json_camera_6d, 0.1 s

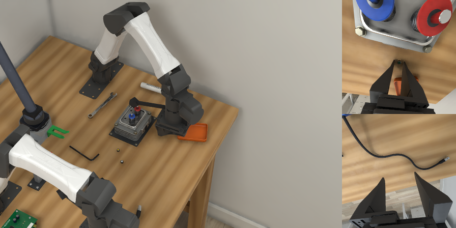R -209 314 1466, -3 61 79, 53 -66 53, 75. L -31 54 1835, -2 65 76, 41 -69 60, 22. Camera 1435, 3 -65 -76
{"right": {"position": [-0.209, 0.314, 1.466], "rotation": [-0.847, -0.436, 0.305, 0.531, -0.659, 0.532], "gripper": 0.075}, "left": {"position": [-0.031, 0.054, 1.835], "rotation": [-0.914, -0.318, 0.252, 0.405, -0.689, 0.600], "gripper": 0.022}}

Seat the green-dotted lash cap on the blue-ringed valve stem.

{"right": {"position": [-0.209, 0.314, 1.466], "rotation": [-0.847, -0.436, 0.305, 0.531, -0.659, 0.532], "gripper": 0.075}, "left": {"position": [-0.031, 0.054, 1.835], "rotation": [-0.913, -0.319, 0.253, 0.407, -0.689, 0.600], "gripper": 0.005}}
